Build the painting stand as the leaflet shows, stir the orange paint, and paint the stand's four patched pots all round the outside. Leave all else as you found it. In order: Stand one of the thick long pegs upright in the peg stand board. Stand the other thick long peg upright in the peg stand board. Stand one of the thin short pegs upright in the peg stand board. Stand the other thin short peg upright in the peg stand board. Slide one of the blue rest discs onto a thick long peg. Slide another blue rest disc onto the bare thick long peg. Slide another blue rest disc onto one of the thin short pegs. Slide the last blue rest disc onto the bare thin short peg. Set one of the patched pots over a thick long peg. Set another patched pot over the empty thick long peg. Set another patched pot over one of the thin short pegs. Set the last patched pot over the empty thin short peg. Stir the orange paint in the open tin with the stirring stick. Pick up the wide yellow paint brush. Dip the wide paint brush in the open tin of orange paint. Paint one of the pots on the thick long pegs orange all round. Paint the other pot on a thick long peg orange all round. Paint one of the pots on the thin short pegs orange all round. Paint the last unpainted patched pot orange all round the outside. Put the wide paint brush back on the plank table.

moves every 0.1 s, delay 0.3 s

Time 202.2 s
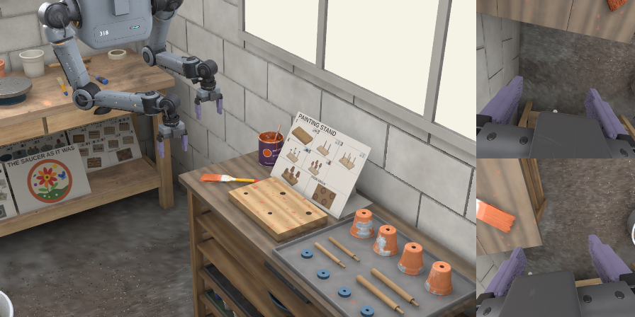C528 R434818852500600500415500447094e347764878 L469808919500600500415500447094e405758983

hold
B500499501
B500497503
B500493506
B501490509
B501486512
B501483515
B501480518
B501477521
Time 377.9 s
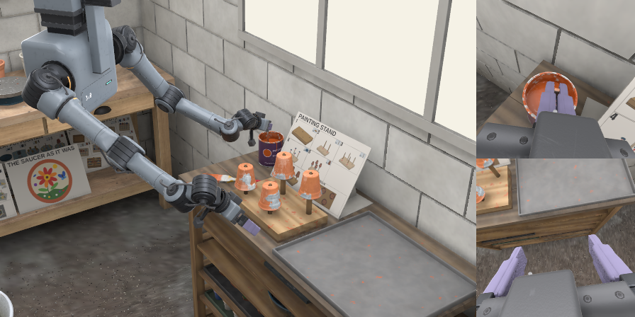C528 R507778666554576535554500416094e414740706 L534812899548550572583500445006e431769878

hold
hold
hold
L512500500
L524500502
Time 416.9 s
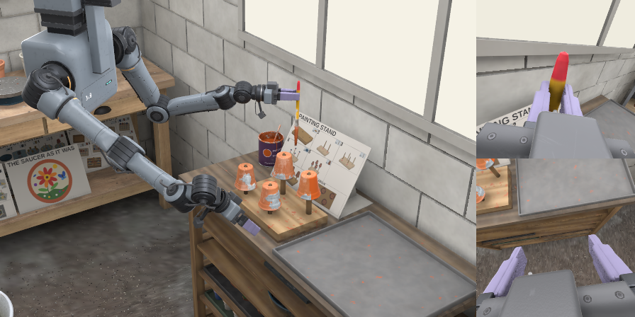C528 R507778666554576535554500416094e414740706 L559751845599501488488499401020e420776871

L479511548500494499500
L479512548500494500500
L479513547500493499500
L478515547501492499500
L478518546500492499500
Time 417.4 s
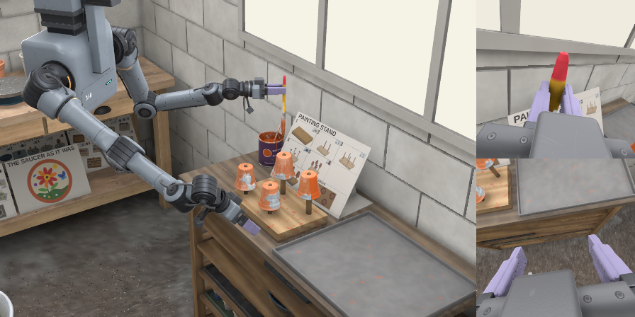C528 R507778666554576535554500416094e414740706 L547757873600501500500499400020e405777883

L480522542500491498500
L483527535501491498500
L490533520500493499500
L496536508
L499537501500499500500
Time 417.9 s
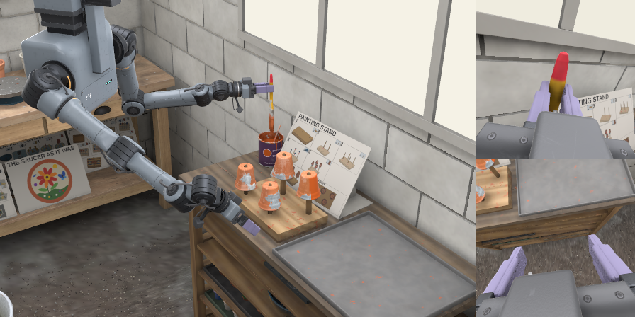C528 R507778666554576535554500416094e414740706 L536766898599499514514499401020e391776887

L500536500
L500532499
L500525499
L500514500
L500505500
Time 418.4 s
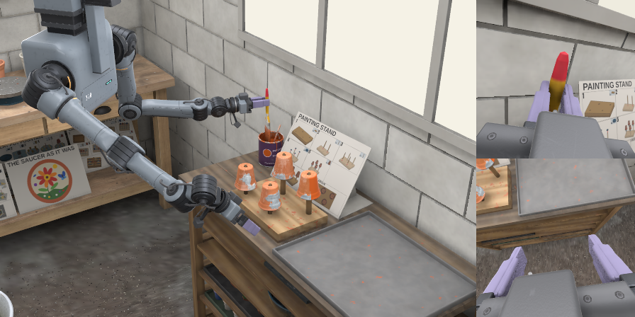C528 R507778666554576535554500416094e414740706 L533786904598497520520499402020e390778882

hold
hold
hold
L500489500
L500478500500500501500
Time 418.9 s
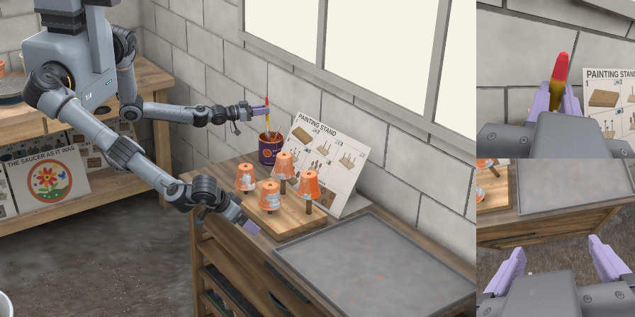C528 R507778666554576535554500416094e414740706 L533793904598498520520499402020e391779880

L501470501
L500467501500500501500
L500465498499500501500
L500466494499501502500
L498471481497503503500
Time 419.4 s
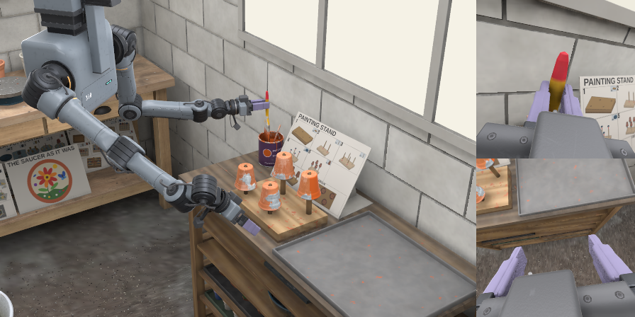C528 R507778666554576535554500416094e414740706 L533785904598499520520500402020e390778882

L497477466494506504500
L498481456492508504500
L501481453492508503500e504501498
L504480453493507502500
L507480453494507501500
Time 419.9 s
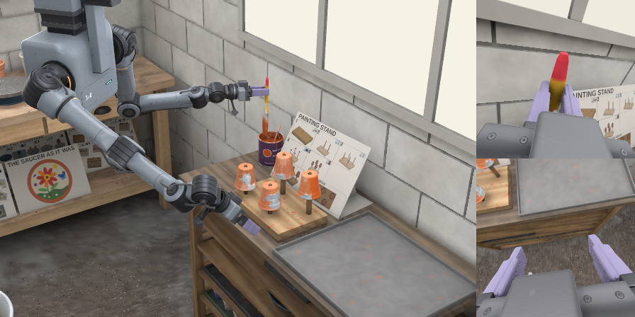C528 R507778666554576535554500416094e414740706 L532768895599505515516495401020e388777884

L511480452494507500500
L513481453494506499500
L516482454495506498500
L518483455497506497500
L521485456498505497500
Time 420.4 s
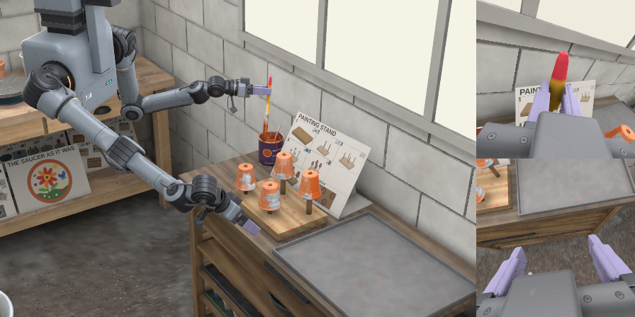C528 R507778666554576535554500416094e414740706 L534757869599510501502482402020e394779880

L522487456498505497500
L524489456499505496500
L525491456501505495500
L526496456503505495500
L527500457504505496500
